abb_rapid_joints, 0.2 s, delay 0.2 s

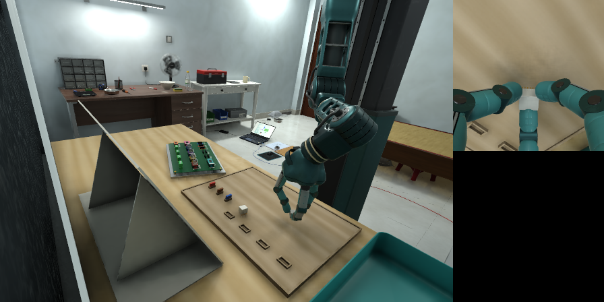R joints -56 10 83 -38 -108 -72, 319 233 53, 0 0 -100, -50 86 0, 16, tips 0 -16 152, 14 8 152, -14 8 152. Torso joints 801. Base. Camera 681 582 400, -40 -83 -39, -91 41 7
MoveAbsJ [-55.6,10.1,83.0,-38.0,-108.3,-72.0], vmax, fine, tool0;
g_MoveTo 16.0;
Set_thumb [0.0,-16.1,151.9];
Set_index [14.4,8.3,152.3];
Set_middle [-14.0,8.1,152.0];
Set_torso [800.5];
Set_base [0.0,0.0,0.0];

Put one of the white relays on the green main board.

MoveAbsJ [-41.7,4.5,97.2,-40.5,-111.3,-81.6], vmax, fine, tool0;
g_MoveTo 0.9;
Set_thumb [0.0,-2.1,144.9];
Set_index [-5.6,-2.7,140.3];
Set_middle [5.0,-1.9,141.0];
